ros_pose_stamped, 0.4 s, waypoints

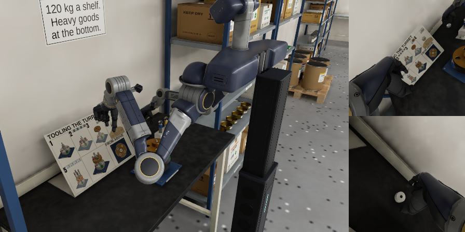R 674 -194 57, -1 1 -100, 97 26 -1, 37, tips 15 11 125, 16 82 126, 7 43 74, -10 40 66, -21 39 60. L 406 330 341, 0 0 -100, -97 26 0, 24, tips 15 -19 125, 15 -74 125, 6 -43 74, -10 -40 66, -21 -39 60. Base. Camera -391 1029 892, 51 -74 -44, -81 -58 2
right_pose: {position: {x: 0.6735, y: -0.1938, z: 0.0574}, orientation: {x: -0.608, y: -0.794, z: -0.001, w: 0.007}}
right_gripper: {position: 0.0367}
right_thumb: {thumb_x: 0.0152, thumb_y: 0.0110, thumb_z: 0.1245}
right_index: {index_x: 0.0155, index_y: 0.0821, index_z: 0.1257}
right_middle: {middle_x: 0.0067, middle_y: 0.0434, middle_z: 0.0743}
right_ring: {ring_x: -0.0099, ring_y: 0.0403, ring_z: 0.0659}
right_little: {little_x: -0.0211, little_y: 0.0389, little_z: 0.0598}
left_pose: {position: {x: 0.4056, y: 0.3304, z: 0.3414}, orientation: {x: 0.609, y: -0.793, z: 0.000, w: 0.001}}
left_gripper: {position: 0.0242}
left_thumb: {thumb_x: 0.0151, thumb_y: -0.0194, thumb_z: 0.1246}
left_index: {index_x: 0.0151, index_y: -0.0739, index_z: 0.1251}
left_middle: {middle_x: 0.0061, middle_y: -0.0433, middle_z: 0.0742}
left_ring: {ring_x: -0.0100, ring_y: -0.0402, ring_z: 0.0658}
left_little: {little_x: -0.0210, little_y: -0.0392, little_z: 0.0596}
base: {forward: 0.0000, left: 0.0000, turn_left: 0.000}

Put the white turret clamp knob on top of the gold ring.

right_pose: {position: {x: 0.6743, y: -0.1949, z: 0.0532}, orientation: {x: -0.609, y: -0.793, z: -0.001, w: 0.003}}
right_gripper: {position: 0.0371}
right_thumb: {thumb_x: 0.0155, thumb_y: 0.0106, thumb_z: 0.1245}
right_index: {index_x: 0.0158, index_y: 0.0818, index_z: 0.1257}
right_middle: {middle_x: 0.0067, middle_y: 0.0434, middle_z: 0.0744}
right_ring: {ring_x: -0.0099, ring_y: 0.0404, ring_z: 0.0654}
right_little: {little_x: -0.0209, little_y: 0.0388, little_z: 0.0598}
left_pose: {position: {x: 0.4051, y: 0.3308, z: 0.3415}, orientation: {x: 0.609, y: -0.793, z: 0.000, w: 0.001}}
left_thumb: {thumb_x: 0.0152, thumb_y: -0.0188, thumb_z: 0.1245}
left_index: {index_x: 0.0151, index_y: -0.0736, index_z: 0.1250}
left_middle: {middle_x: 0.0057, middle_y: -0.0437, middle_z: 0.0735}
left_ring: {ring_x: -0.0101, ring_y: -0.0402, ring_z: 0.0659}
left_little: {little_x: -0.0207, little_y: -0.0392, little_z: 0.0597}
base: {forward: 0.0001, left: 0.0000, turn_left: 0.000}
